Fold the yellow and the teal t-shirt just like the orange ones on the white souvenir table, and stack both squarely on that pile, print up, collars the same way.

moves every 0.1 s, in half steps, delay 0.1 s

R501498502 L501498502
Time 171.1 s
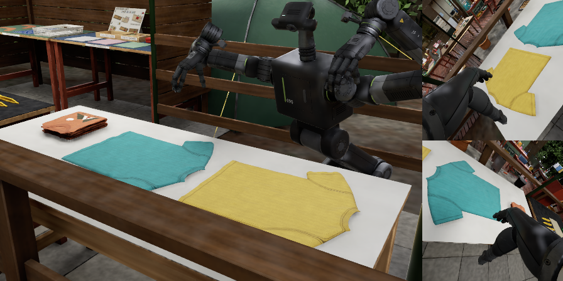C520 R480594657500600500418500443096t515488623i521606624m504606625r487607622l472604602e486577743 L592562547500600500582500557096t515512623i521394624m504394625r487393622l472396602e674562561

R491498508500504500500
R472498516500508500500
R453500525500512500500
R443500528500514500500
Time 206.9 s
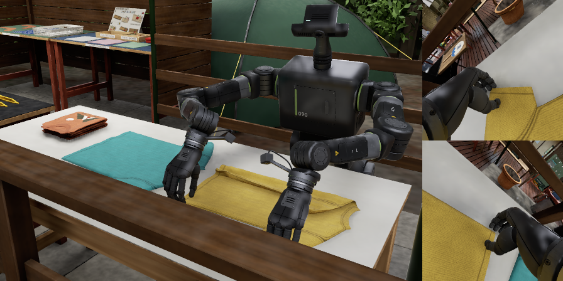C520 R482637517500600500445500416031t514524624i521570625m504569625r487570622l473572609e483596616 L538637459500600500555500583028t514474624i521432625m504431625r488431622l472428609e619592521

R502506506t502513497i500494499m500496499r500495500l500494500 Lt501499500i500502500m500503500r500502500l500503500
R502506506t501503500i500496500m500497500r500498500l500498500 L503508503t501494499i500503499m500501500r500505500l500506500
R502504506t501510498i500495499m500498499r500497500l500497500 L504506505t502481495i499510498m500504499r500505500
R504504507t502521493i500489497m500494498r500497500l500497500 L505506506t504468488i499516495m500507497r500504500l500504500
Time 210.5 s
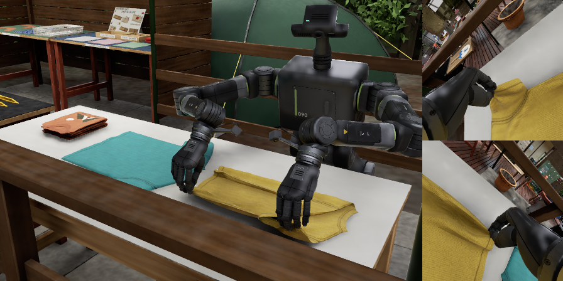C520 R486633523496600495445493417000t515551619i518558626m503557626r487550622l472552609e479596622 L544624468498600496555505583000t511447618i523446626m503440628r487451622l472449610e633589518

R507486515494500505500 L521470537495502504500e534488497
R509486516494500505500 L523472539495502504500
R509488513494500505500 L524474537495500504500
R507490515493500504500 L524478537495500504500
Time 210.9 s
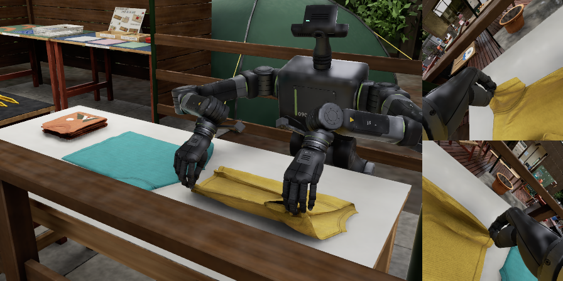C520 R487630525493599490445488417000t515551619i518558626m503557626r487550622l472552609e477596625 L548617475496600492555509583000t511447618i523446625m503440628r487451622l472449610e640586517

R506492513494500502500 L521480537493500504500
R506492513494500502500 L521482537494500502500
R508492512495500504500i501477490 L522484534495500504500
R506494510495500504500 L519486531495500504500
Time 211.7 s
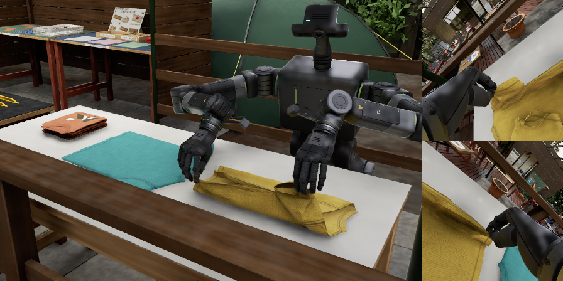C520 R489628529489598484446480418000t517551619i524556626m504556626r487550622l472552609e476597629 L555612486491599486554517582000t511446618i523446625m503440628r487451622l472449610e651586517

Rt503523486i495478490r500499500
hold
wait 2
R503498500
hold
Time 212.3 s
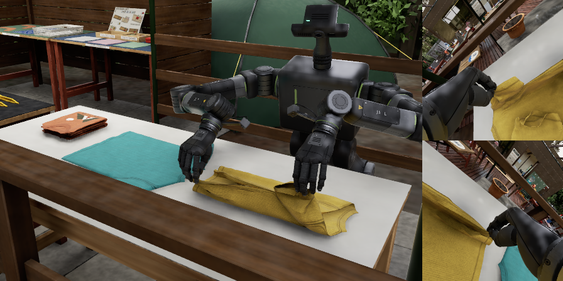C520 R489627529489598484446480418000t516552620i523557626m504556626r487549622l472551609e476597629 L555612486491599486554516582000t511447618i523446625m503440628r487451622l472449610e651586517

R501498502
hold
hold
L503498503
R504498507497500503500 L508498512498500501500
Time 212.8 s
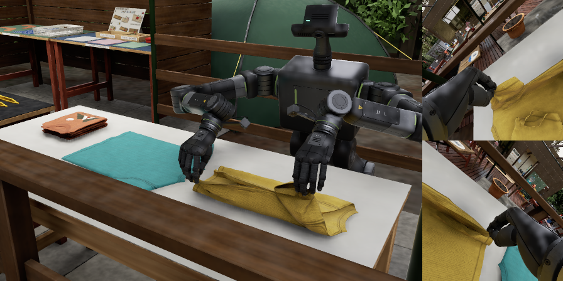C520 R489627528489598484446480418000t516552620i523557626m504556626r487549622l472551609e476597629 L555612486491599486554516582000t511446618i523446625m503440628r487451622l472449610e651586517

R506498513494500502500 L515500521497500503500
R509498516493500504500 L519502528495500504500
R510498518493500504500 L521504530495500504500e527502503
R509500519492500507500 L520508533494500505500
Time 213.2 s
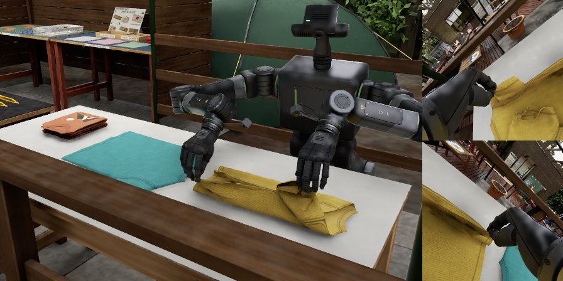C520 R490627530487597480447476419000t516552620i523557626m504556626r487549622l472551609e475598631 L558613490489598484554519582000t511446618i523446625m503440628r487451622l472449610e654587517

R509502519492500507500e495502515 L522510534493500504500
R507502518491500505500 L523514536494500502500
R509500516491500505500 L524516534495500504500
R510502515491500505500 L523520536494500505500
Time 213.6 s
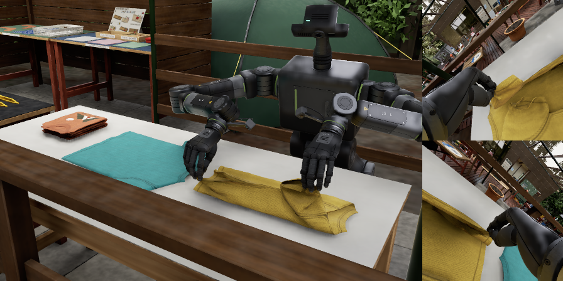C520 R492628534483595474448469421000t516552620i523556626m504556626r487549622l472551609e474598635 L562615496487597480554524581000t511446618i523446625m503440628r487451622l472449610e660588518

R509506513491500505500 L522524534493500504500
R506510513491500505500 L520530533494500502500
R508514512494500505500 L518534530495500504500
R508514509494500505500 L517538525495500504500
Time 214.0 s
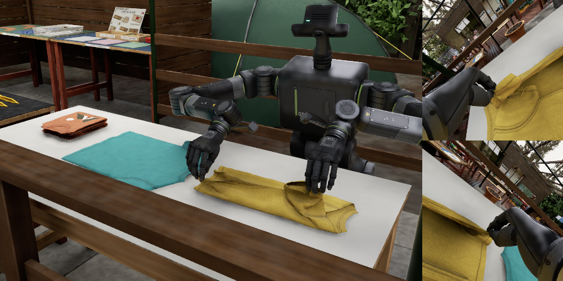C520 R493630536480593469449462423000t516552620i523556626m504556626r487549622l472551609e474601637 L566621502484596475553530580000t511446618i523446625m503440628r487451622l472449610e665592519

R505514509495500504500 L515538524495500504500e517516507
R504514507494500502500 L513536521496500501500
R504512507 L511532519496500501500
L506520510
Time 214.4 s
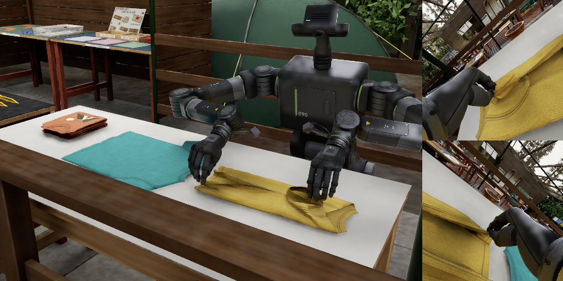C520 R494633537477591465450458424000t516552620i523556626m504556626r487549622l472551609e474604639 L569629507482594472552534579000t511446618i523446625m503440628r487451622l472449610e669596521

R500500503498500501500
hold
hold
R501498502
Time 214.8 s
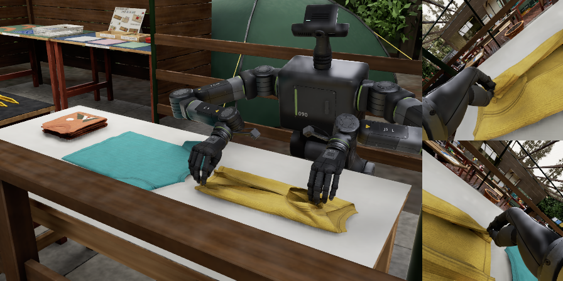C520 R494633537477591465450458424000t516552620i523556626m504556626r487549622l472551609e474604640 L570631507482594472552534579000t511446618i523446625m503440628r487451622l472449610e669597521

hold
hold
L500498500
hold
hold
L501498502
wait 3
L501498502498500501500
hold
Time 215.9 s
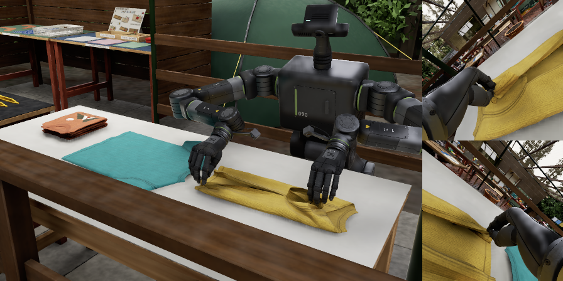C520 R494633537477591465450458424000t516552620i523556626m504556626r487549622l472551609e474604640 L570631507482594472552534579000t511446618i523446625m503440628r487451622l472449610e669597521

hold
hold
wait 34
R499500498502500499500 L500500500502500499500
R496500495503500497500 L499504498
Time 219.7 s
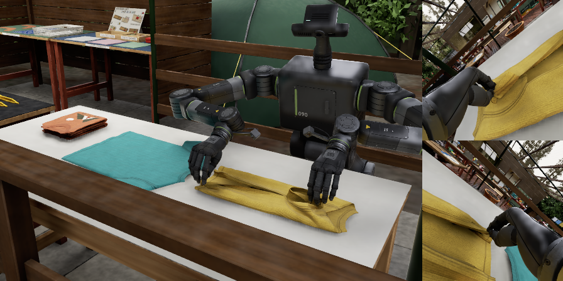C520 R494634537477591465450458424000t516552620i523556626m504556626r487549622l472551609e474604640 L570631507481594471552534578000t511446618i523446625m503440628r487451622l472449610e669597521

R495502491503502497500 L497506497502500499500
R495502491503502497500 L497506497503500497500
R495502491506500498500 L499506496
R495500494 L497504497503500500500
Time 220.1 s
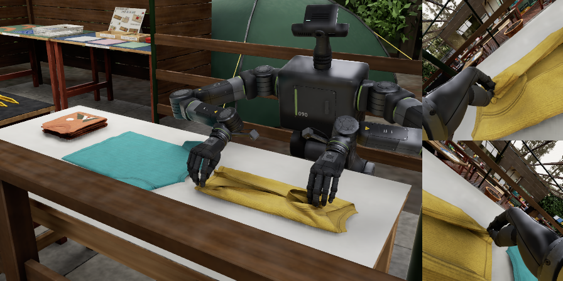C520 R493635535478592467449461424000t516552620i523556626m504556626r487549622l472551609e474604638 L569632506483595473552532579000t511446618i523446625m503440628r487451622l472449610e668597521

R497498497
L500500500
hold
hold
hold
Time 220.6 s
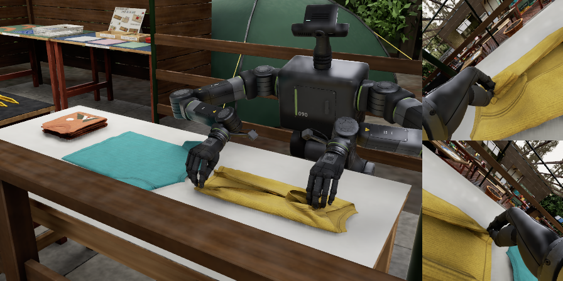C520 R493635535479593469449462423000t516552620i523556626m504556626r487549622l472551609e474604637 L569633506482595474552531579000t511446618i523446625m503440628r487451622l472449610e668598521

R501498502503500497500t503520488i497480491m500488494r500501500l500501500 L501496502502500499500t508482490i497518492m501515493r500499500l500499500
R501498502505500496500t501506497i498489495m500494496r500505500l500505500 L500496503503500497500t506496498i497508496m501509495r500495500l500495500
R500496500506500495500t500488503i499500498m500502498r500508500l500509500 L500496503505500496500t505514505i499498499m501502497r500490500l500492500
R500498503507500496500t500482504i499503499m501504499r500508500l502507500 L500498503505500496500t506520507i502495500m501500498r500489500l500490500
R500498503509500495500t500480505i499504500m501504500r500508500l501507500 L501496502505500496500t507524507i501494500m501501497r500493500
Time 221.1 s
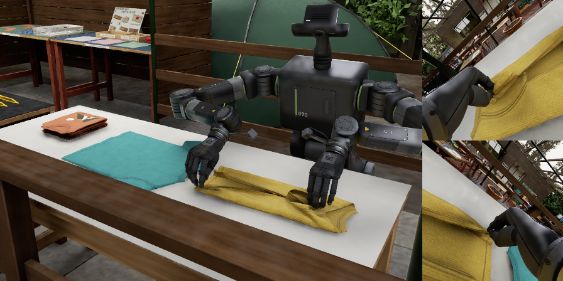C520 R493635535481594471448465422000t515550620i522557626m503557626r487553622l472555609e474603637 L569633506484596476553529580000t509447618i520445625m503439627r487446622l472445610e668597521

R503498503509500495500e499486493 L501496502506500495500t507520504i500495500
R501496502510500494500m500501500l499503500 L500496503508500493500t503511502i500498500l500498500
R501498504510500494500t500495501i500502500m500502500r500503500l499503500 L500498503509500495500t500502500i500498500m500498500r500498500l500497500
R501498504512500492500 L501498504510500494500t498497499
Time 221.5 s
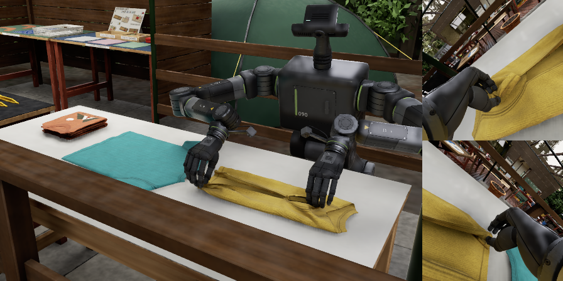C520 R493635535485596478447474420013t515532624i521561626m504560625r487561622l473562609e474600635 L569633506488597481554523581019t517473625i521439625m504440624r487439622l472437610e666596520

R501498504513500491500t499495500i500502500m500502500r500502500l500503500 L502498506512500492500t498498499i500497500m500496501r500496500l500496500
R504498505515500490500t499493500i500503500m500503500r500503500l500503500 L502496506513500491500
R505498506516500488500t499495500i500502500r500502500 L504496507513500491500t499502500i500497500m500496500r500496500l500497500
R505498509516500488500t500493500i500504500m500504500r500504500l500504500 L504496510515500490500t500503500i500497500m500497500r500497500l500497500
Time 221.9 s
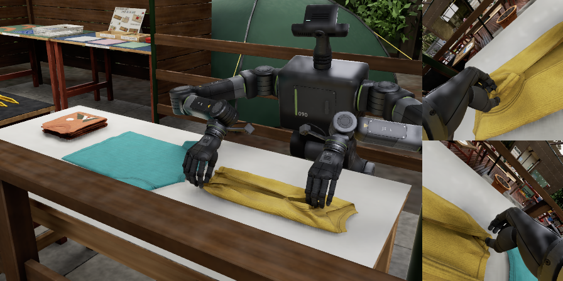C520 R494635536491599486445483418019t515529624i521563625m504563625r487563622l472566609e475599634 L569633507492599488555514583019t515470624i521436625m504436625r487436622l472434610e665595520

R505498509515500490500 L503498513513500491500
R506498510513500491500 L505498515513500491500e489488496
R509496511512500492500 L506498516512500492500e495488497
R509498513512500492500t500501500 L507498520510500494500
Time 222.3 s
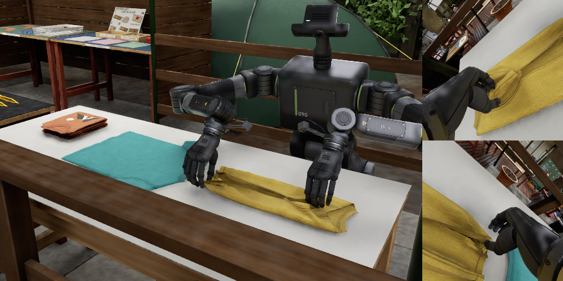C520 R495635538498600497445497417029t515523624i521567625m504566625r487567622l472569609e475598631 L570633509499600498555502583025t515473624i521433625m504433625r487433622l472431610e663593519

R510498515510500494500t500502500 L508500525509500495500
R510498515509500495500t500503500 L508498525506500495500
R509498513507500496500t500503500 L507498523505500496500
R509498513 L507498523505500496500
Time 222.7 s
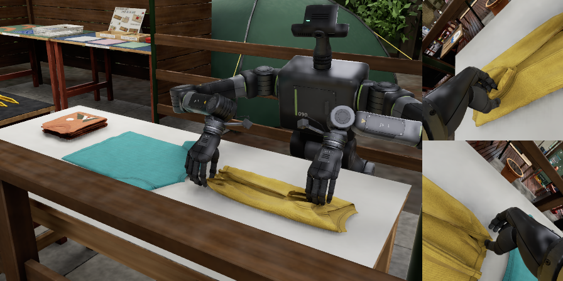C520 R497635541503600504445505417027t515525624i521567625m504567625r487567622l472569609e475597631 L572633514503600504555495583025t515473624i521433625m504433625r487433622l472431610e662592519

R509498513502500499500 L507498523
R509498513502500499500 L507498523
R509498513 L508498522
R508498512502500499500 L509498519503500500500
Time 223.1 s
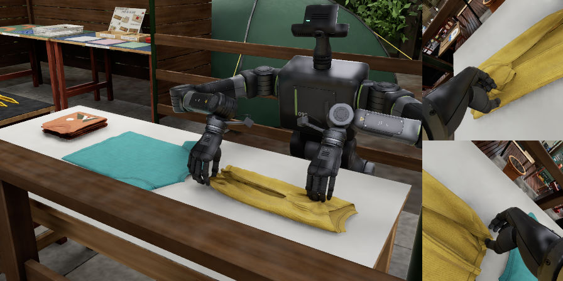C520 R499635543504600507445508417025t515527624i521567625m504567625r487567622l472569609e475597631 L573633518505600506555492583025t515473624i521433625m504433625r487433622l472431610e662592519

R508498512 L507498518
R506496510 L506498516
R505496509 L506498516
hold
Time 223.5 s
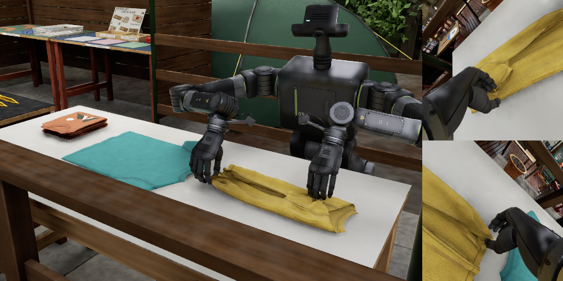C520 R500635545505600507445509417025t515527624i521567625m504567625r487567622l472569609e475597632 L575633522505600507555491583025t515473624i521433625m504433625r487433622l472431610e663592519

R503498503 L501498504
hold
hold
hold
R503498503498500501500t500504499i500497499m500498499r500495500l500495500
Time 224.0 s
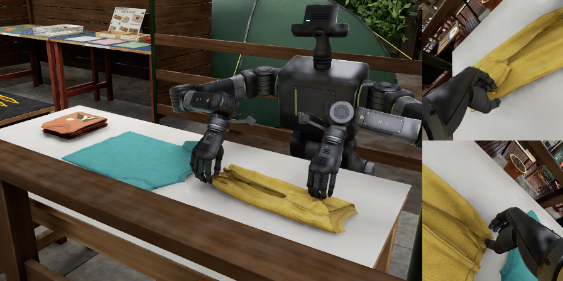C520 R501635546505600507445509417025t515527624i521567625m504567625r487567622l472569609e475597632 L575633523505600507555491583025t515473624i521433625m504433625r487433622l472431610e663592519

R504498505497500503500t501516496i500491498m500495499r500494500l500494500
R502498506495500504500t503529489i499484495m500492497e497494505
R502498506t504533484i499482493m500490496r500497500l500497500
R502498506494500502500t503524488i499486495m500491497r500497500l500496500
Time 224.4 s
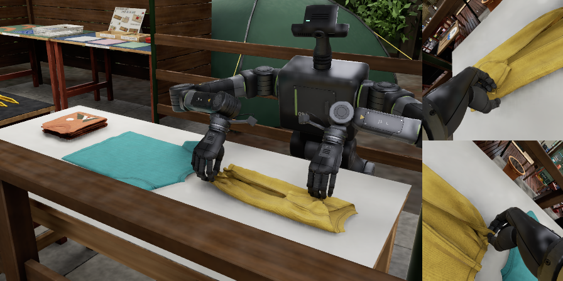C520 R501635546503600505445506417000t516544619i521558623m504560623r487562622l472564609e474597633 L575633523505600507555491583025t515473624i521433625m504433625r487433622l472431610e663592519

R504498505t503520490r500497500
R504498505495500504500i500484494m501495499r500497500l500497500
R504498505495500504500t504520489i500482493m501493498r500496500l500497500
R505500506t504521489i499481493l500497500
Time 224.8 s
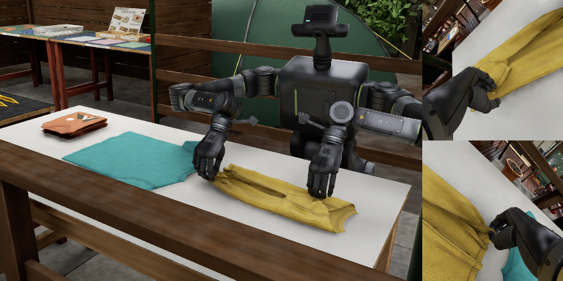C520 R501635547501600502445503417000t516547619i521559624m504557623r487558622l472560609e474596634 L575633523505600507555491583025t515473624i521433625m504433625r487433622l472431610e663592519

R502498506496500501500t503521488m500493497r500497500l501497500
Rt503522488i498480492m500493497r500497500l501497500
Rt504523487i499479491m500492497
R501498502
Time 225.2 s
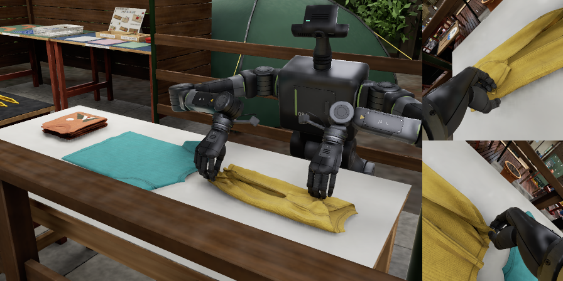C520 R502635547500600500445500417000t516547620i520559625m504556623r487554622l473556609e474597635 L575633523505600507555491583025t515473624i521433625m504433625r487433622l472431610e663592519

Rm501492497r500499500l500499500
hold
Ri504478492r500499500
Rt505524487
Ri503478491m501492496l500499500
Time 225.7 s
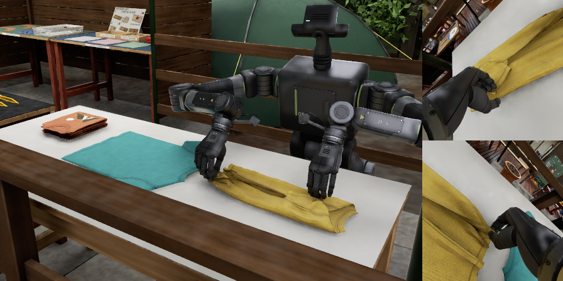C520 R502635547500600500445500417000t516547620i518559625m504555624r487553622l473555609e474597635 L575633523505600507555491583025t515473624i521433625m504433625r487433622l472431610e663592519

Rt503525486i501477490m501491496r500499500l500498500
hold
Rt503525485r500499500
R496496495
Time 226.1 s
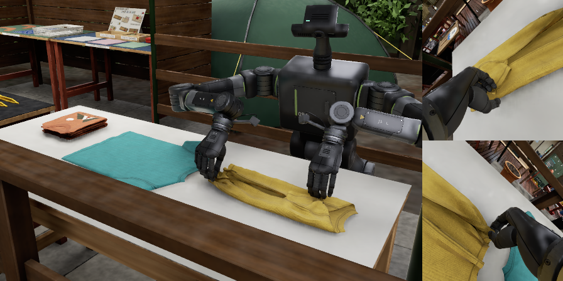C520 R502635547500600500445500417000t516547620i518559626m505554624r487552622l473553609e474597635 L575633523505600507555491583025t515473624i521433625m504433625r487433622l472431610e663592519

R492496488
R489496481
R487494479500498503500
R485492476
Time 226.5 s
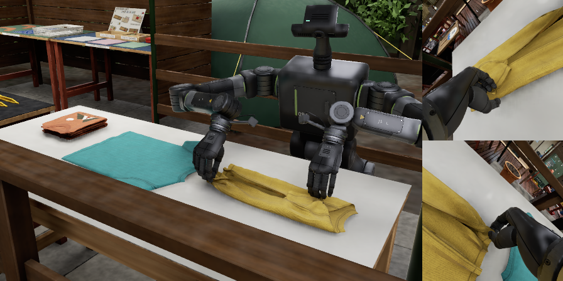C520 R500635544500600500445500417000t516547620i518559626m505554624r487551622l473553609e474597634 L575633523505600507555491583025t515473624i521433625m504433625r487433622l472431610e663592519

R483492475
R482492470
R481490469
R481488469
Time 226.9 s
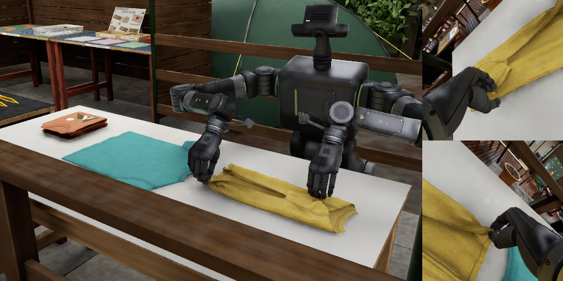C520 R496634538499600500446500416000t516547620i518559626m505554624r487551622l473553609e475596631 L575633523505600507555491583025t515473624i521433625m504433625r487433622l472431610e663592519

R481488469
R483488468
R483486468
R487486469e512488477
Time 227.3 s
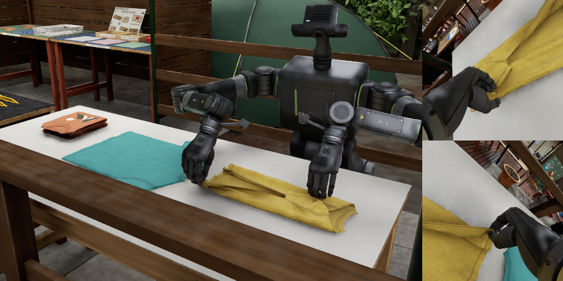C520 R492631531499600500446500416000t516547620i518559626m505554624r487551622l473553609e477595625 L575633523505600507555491583025t515473624i521433625m504433625r487433622l472431610e663592519

R486486472e510486478
R488486474
R489490478
R493490485
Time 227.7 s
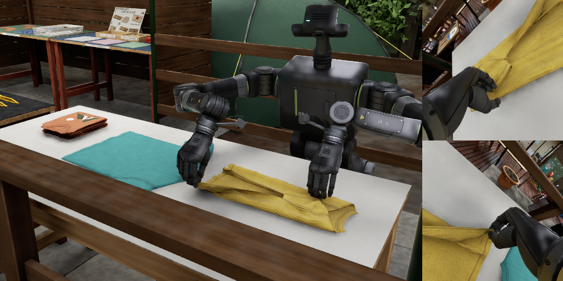C520 R489629525499600500445500416000t516547620i518559626m505554624r487551622l473553609e479593621 L575633523505600507555491583025t515473624i521433625m504433625r487433622l472431610e663592519

hold
hold
hold
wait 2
R499496496
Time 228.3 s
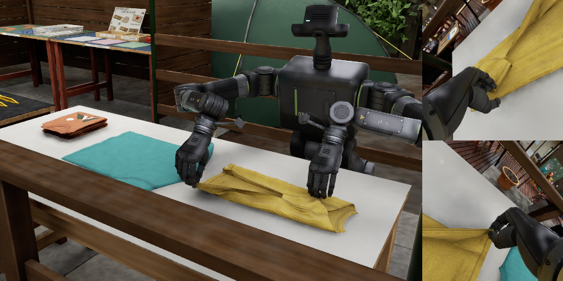C520 R489629524499600500445500416000t516547620i518559626m505554624r487551622l473553609e480593620 L575633523505600507555491583025t515473624i521433625m504433625r487433622l472431610e663592519

R495494488
R494492484
R495492485499502498500
R496492490
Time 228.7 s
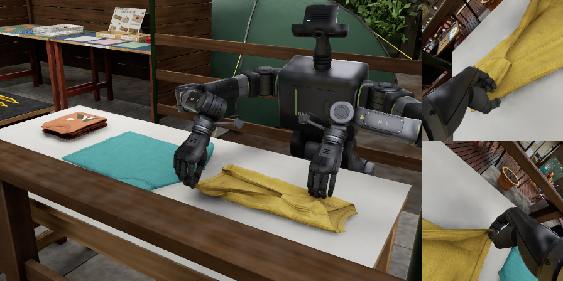C520 R488628522499600500445500416000t516547620i518559626m505554624r487551622l473553609e480593619 L575633523505600507555491583025t515473624i521433625m504433625r487433622l472431610e663592519

R498490494
R500488497
R503486500
R505484509496500501500
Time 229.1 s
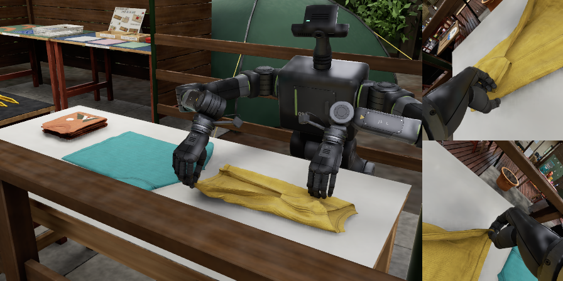C520 R487627520500600500445500417000t516547620i518559626m505554624r487551622l473553609e481592617 L575633523505600507555491583025t515473624i521433625m504433625r487433622l472431610e663592519

R510480518491500505500
R514478528488500508500
R517480532487500509500
R519486537485500510500
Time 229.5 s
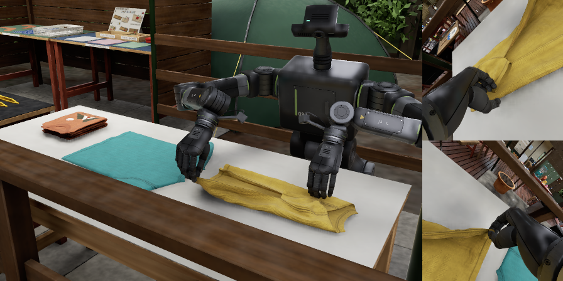C520 R489623523496600494445493417000t516547620i518559626m505554624r487551622l473553609e480592620 L575633523505600507555491583025t515473624i521433625m504433625r487433622l472431610e663592519

R520494538485500510500
R521502543485500510500e483508538
R522508544484500509500
R522512544485500510500
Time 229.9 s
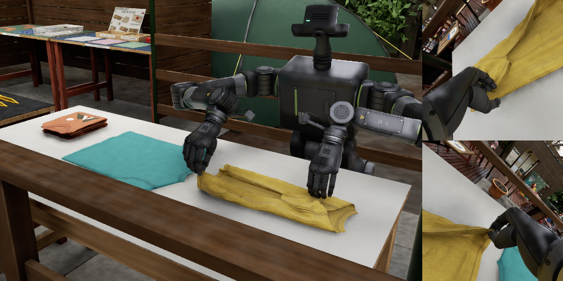C520 R494623532488598481446478419000t516547620i518559626m505554624r487551622l473553609e475594630 L575633523505600507555491583025t515473624i521433625m504433625r487433622l472431610e663592519

R521516543487500509500
R520514535487500509500
R516516531487500509500
R515518527487500509500
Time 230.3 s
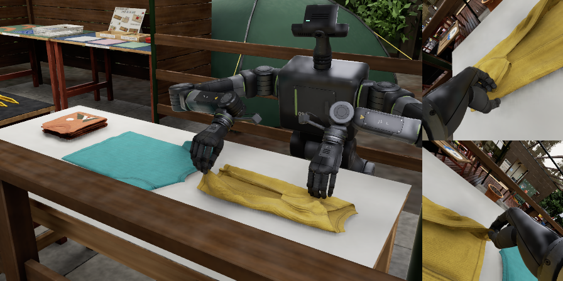C520 R497625538482595473448468421000t516547620i518559626m505554624r487551622l473553609e474597635 L575633523505600507555491583025t515473624i521433625m504433625r487433622l472431610e663592519

R514522525488500508500
R511522522488500508500
R509522519490500506500
R509522516491500505500e500514513
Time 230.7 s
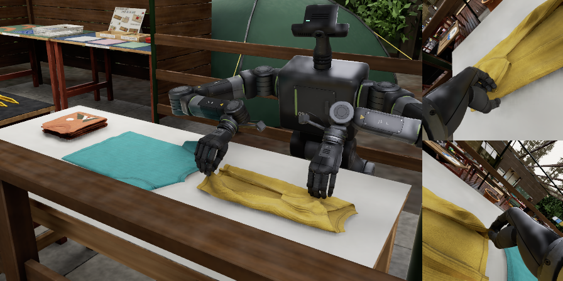C520 R499630542477591465450458425000t516547620i518559626m505554624r487551622l473553609e473601640 L575633523505600507555491583025t515473624i521433625m504433625r487433622l472431610e663592519

R509520513491500505500e501512510
R505512509
hold
hold
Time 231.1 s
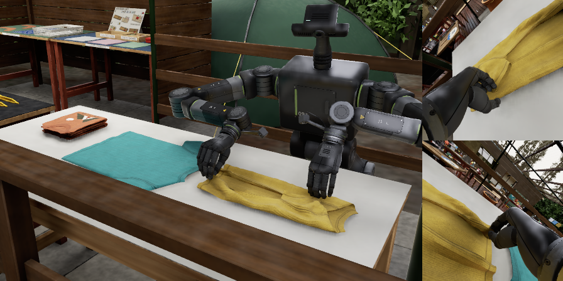C520 R500633544475588461451453427000t516547620i518559626m505554624r487551622l473553609e473604642 L575633523505600507555491583025t515473624i521433625m504433625r487433622l472431610e663592519

hold
R497500500503498500500
R493502501504498499500
R490504501506500498500
R491502502507500496500
